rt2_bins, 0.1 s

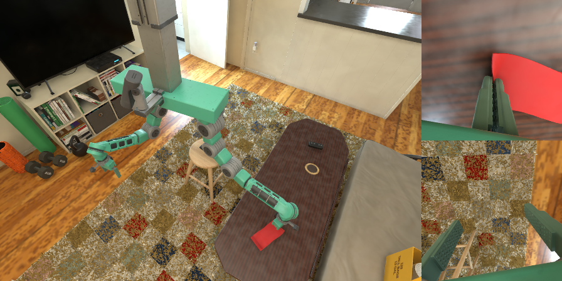R 330 -320 588, 0 0 -100, 0 -100 0, 104. L 157 756 433, 0 0 -100, 87 -49 0, 3. Base. Camera 716 570 1733, -60 -28 -75, -42 91 0

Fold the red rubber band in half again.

0 128 128 128 128 128 128 0 129 128 137 128 128 128 255 128 128 128
